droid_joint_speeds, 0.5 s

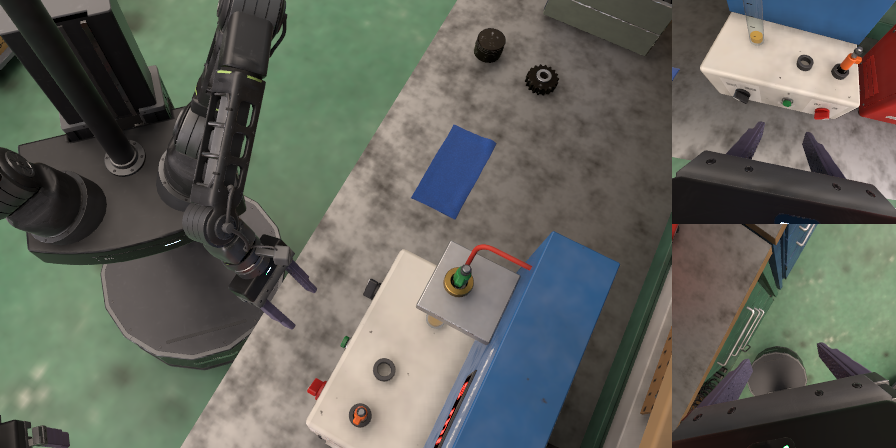R joints -18 25 -11 78 -16 81 11, 549 -198 1067, 0 0 -100, 0 -100 0, 110. L joints -32 -12 -16 134 -60 61 90, 424 283 1035, 38 37 -85, 70 -71 0, 66. Torso joints 537. Camera 721 275 2120, -37 10 -93, 27 96 0

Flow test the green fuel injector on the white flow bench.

done
